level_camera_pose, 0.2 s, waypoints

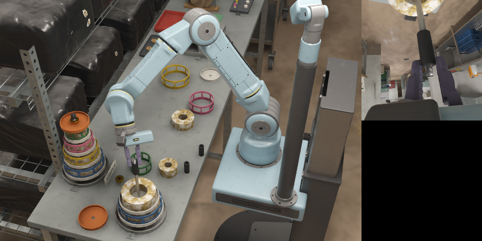R -185 1125 1043, 13 82 -55, 98 -1 22, 19. Base. Camera 1382, -2 68 74, 100 3 0
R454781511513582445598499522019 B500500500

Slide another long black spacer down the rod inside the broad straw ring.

R454790511513582445598499521009
